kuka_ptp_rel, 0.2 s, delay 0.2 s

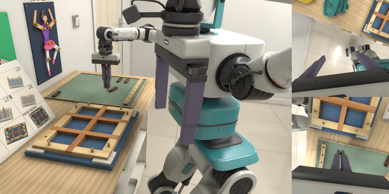R joints 72 86 -67 120 -88 95 -33, 347 -400 107, -1 0 -100, 92 -40 -1, 7. L joints 6 127 23 118 136 -94 36, 300 322 313, 0 0 -100, 0 -100 0, 128. Torso joints 318. Base. Camera 467 687 537, -26 -87 -41, -96 28 3

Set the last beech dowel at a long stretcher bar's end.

R: PTP_REL {A1 2.79, A2 -9.58, A3 -1.74, A4 -5.00, A5 -1.61, A6 2.10, A7 4.18}
R: GRIP(0.0)
L: PTP_REL {A1 0.01, A2 0.20, A3 0.19, A4 -0.39, A5 0.25, A6 -0.30, A7 -0.16}
SET_torso({t1 -2.5})
